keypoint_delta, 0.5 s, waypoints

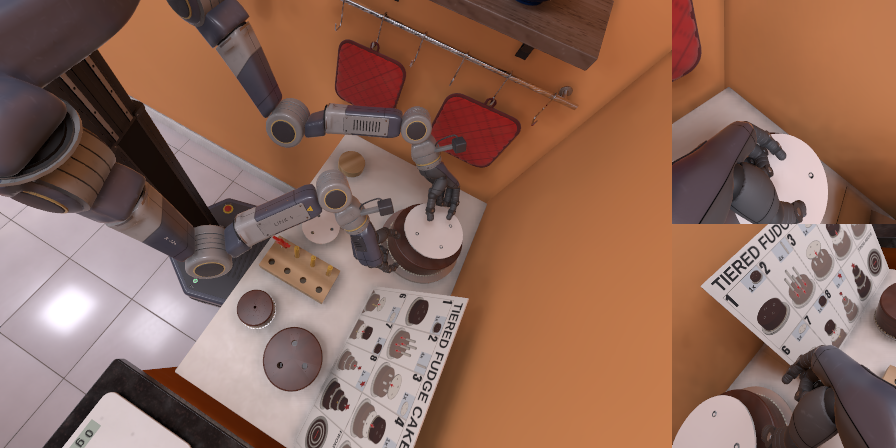R 212 680 227, 77 61 20, -4 37 -93, 36, tips 15 12 124, 15 81 125, 6 43 74, -10 40 66, -21 39 59. L 335 674 324, -3 59 -81, -89 -38 -25, 35, tips 15 -12 125, 15 -81 125, 6 -43 74, -10 -40 66, -21 -39 59. Base. Camera 851, 9 92 39, 99 -10 0

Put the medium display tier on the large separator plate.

R409523412505491500507491510t500501500i500500500m500500500r500500499l500500500 L405499429500489493506496496t500500500i500499500m500500501r500500500l500500500 B500500500
